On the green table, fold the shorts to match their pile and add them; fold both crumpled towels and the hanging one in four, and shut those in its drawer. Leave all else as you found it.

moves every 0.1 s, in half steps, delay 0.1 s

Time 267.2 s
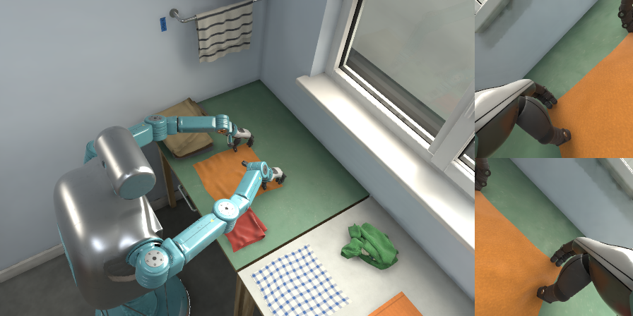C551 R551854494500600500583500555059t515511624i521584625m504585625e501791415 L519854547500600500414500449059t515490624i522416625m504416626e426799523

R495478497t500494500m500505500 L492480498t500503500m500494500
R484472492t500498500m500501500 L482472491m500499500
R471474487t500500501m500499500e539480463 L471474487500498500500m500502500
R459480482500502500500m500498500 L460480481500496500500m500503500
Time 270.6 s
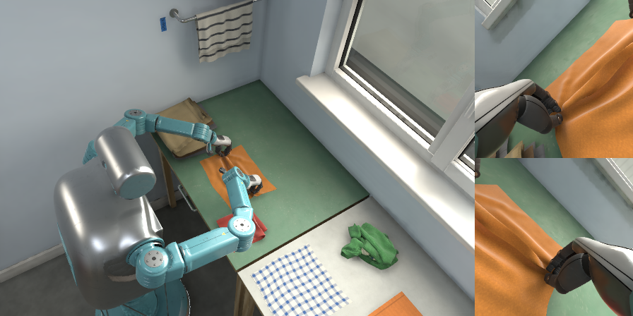C551 R528854483500600500585500553004t516536623i521553624m504557624e515790398 L496854535500600500415500447003t516461623i521444624m504443624e403801531

Rt500498501i500500501 Lt500503501
Lt500502501
Lt500502501i500498501m500500501
Rt500499500
hold
Ri500501501
Rt500499501
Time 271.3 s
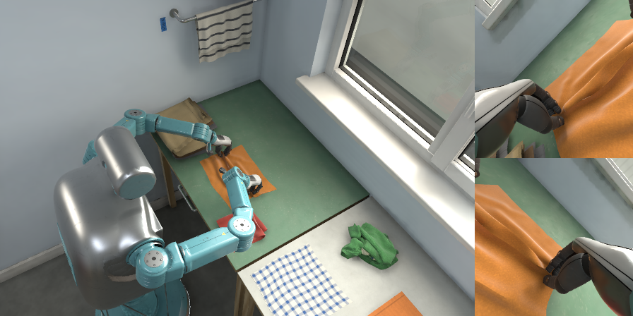C551 R528854483500600500585500553006t516533624i521553625m504556624e515790398 L496854535500600500415500447006t515464624i521443625m504443625e403801531

Rm500500501
hold
Rt500502500i500499500m500499501 Lt500499500i500501500m500501500
R500504500t500506498i500496498m500497499 Lt500495498i500503499m500502499
Rt501510497i499493497m500496499 Lt501491497i500505498m500503499
Rt501511496i499493497m500496498 Lt501490497i500506498m500504499
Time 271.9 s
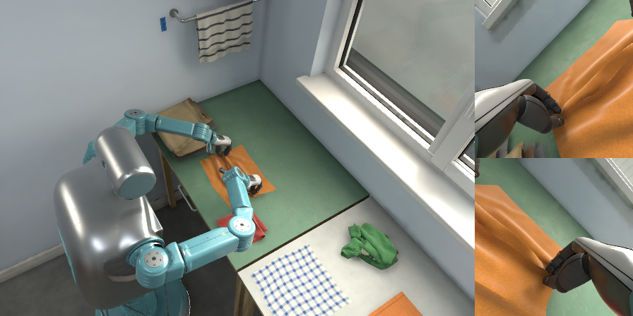C551 R529854483500600500585500553003t515535624i521552625m504554625e515790398 L496854535500600500415500447003t515462623i521444624m504444625e403801531

Rt501510497 Lm500503499
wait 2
Li499505499
hold
Lm500503499
